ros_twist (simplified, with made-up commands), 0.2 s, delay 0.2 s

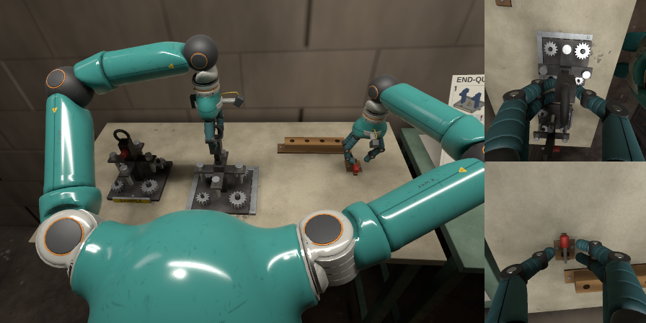R 487 -398 918, 1 5 -100, 2 100 5, 31, tips 0 -24 146, 12 24 147, -12 24 147. L 402 13 1067, 1 1 -100, -100 1 -1, 24, tips 0 21 145, 12 -20 146, -12 -20 146. Base. Camera -199 -137 1571, 71 10 -70, 7 -100 -7

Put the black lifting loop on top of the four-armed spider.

right_twist: {linear: {x: 0.000, y: 0.000, z: 0.000}, angular: {x: 0.00, y: 0.00, z: 0.00}}
right_gripper: {position: 0.031}
right_thumb: {thumb_x: 0.000, thumb_y: 0.000, thumb_z: 0.000}
right_index: {index_x: 0.000, index_y: 0.000, index_z: 0.000}
right_middle: {middle_x: 0.000, middle_y: 0.000, middle_z: 0.000}
left_twist: {linear: {x: -0.001, y: -0.001, z: -0.034}, angular: {x: -0.02, y: -0.01, z: 0.01}}
left_gripper: {position: 0.009}
left_thumb: {thumb_x: 0.000, thumb_y: 0.000, thumb_z: 0.000}
left_index: {index_x: 0.000, index_y: 0.000, index_z: 0.000}
left_middle: {middle_x: 0.000, middle_y: 0.000, middle_z: 0.000}
cmd_vel: {linear: {x: 0.000, y: 0.000}, angular: {z: 0.00}}
